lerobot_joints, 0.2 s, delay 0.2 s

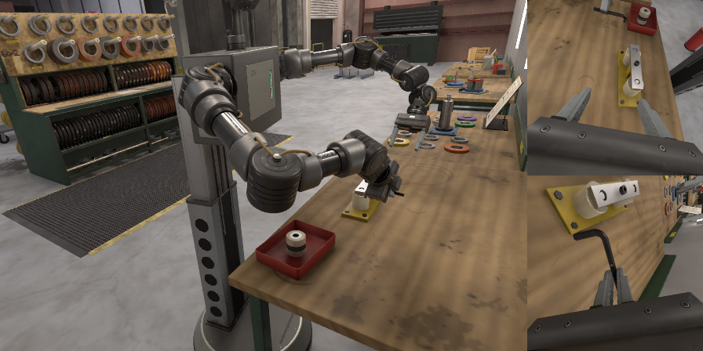R joints 64 39 -74 103 -45 -7 159, 560 -84 147, 26 70 -67, 22 63 74, 8. L joints 98 36 -124 74 -38 55 -143, 580 224 187, -22 -67 -71, -95 31 0, 80. Torso joints 858. Base. Camera 577 -1005 592, -38 83 -40, 92 39 -7
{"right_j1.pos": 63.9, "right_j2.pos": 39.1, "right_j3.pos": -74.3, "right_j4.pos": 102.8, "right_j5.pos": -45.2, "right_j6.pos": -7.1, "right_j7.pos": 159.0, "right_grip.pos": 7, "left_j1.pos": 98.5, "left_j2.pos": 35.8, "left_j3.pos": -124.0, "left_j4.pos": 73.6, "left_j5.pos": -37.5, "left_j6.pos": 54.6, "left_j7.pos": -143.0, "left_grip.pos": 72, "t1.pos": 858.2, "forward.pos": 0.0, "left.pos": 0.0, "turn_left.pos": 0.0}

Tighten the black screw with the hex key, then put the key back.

{"right_j1.pos": 72.0, "right_j2.pos": 37.8, "right_j3.pos": -79.9, "right_j4.pos": 96.8, "right_j5.pos": -61.0, "right_j6.pos": -7.4, "right_j7.pos": 162.6, "right_grip.pos": 0, "left_j1.pos": 98.4, "left_j2.pos": 35.8, "left_j3.pos": -124.0, "left_j4.pos": 73.5, "left_j5.pos": -37.5, "left_j6.pos": 54.6, "left_j7.pos": -143.0, "left_grip.pos": 72, "t1.pos": 858.6, "forward.pos": 0.0, "left.pos": 0.0, "turn_left.pos": 0.0}
